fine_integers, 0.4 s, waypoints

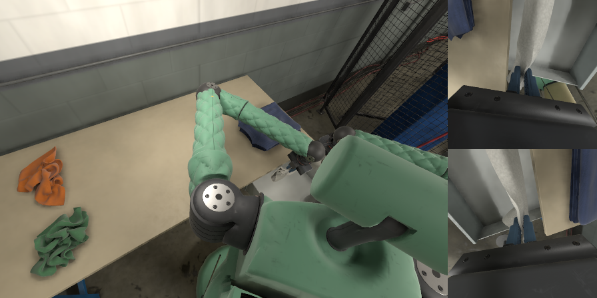R 649 -159 960, 12 13 -99, 68 71 17, 7. L 511 -29 960, 12 13 -98, -69 -70 -17, 10. Base. Camera -87 214 1828, 56 10 -82, 30 -95 9
64876,-15898,96019,11509,28483,2490,722,51139,-2861,96043,-27578,11223,-931,1014,0,0,0

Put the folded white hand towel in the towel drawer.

66557,-14018,80660,10576,28823,2521,626,52004,-1749,80717,-27945,10235,-931,588,-2,6,4
